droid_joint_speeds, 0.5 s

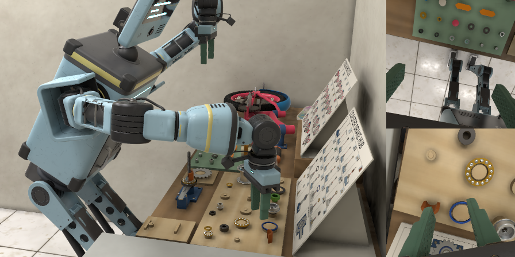R joints 131 44 -107 67 -79 84 -10, 623 -382 79, 0 0 -100, -52 85 0, 41. L joints 156 47 -78 113 -50 113 -103, 354 213 354, 0 0 -100, 0 -100 0, 110. Torso joints 364. Base. Camera 715 -1389 627, -24 92 -32, 97 25 -1

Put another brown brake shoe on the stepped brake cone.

[-0.09, -0.19, 0.01, -0.53, 0.05, 0.03, 0.35, 0.60, 0.00, 0.00, 0.00, 0.00, 0.00, 0.00, 0.00, 0.00, 0.000, 0.000, 0.000, 0.000]
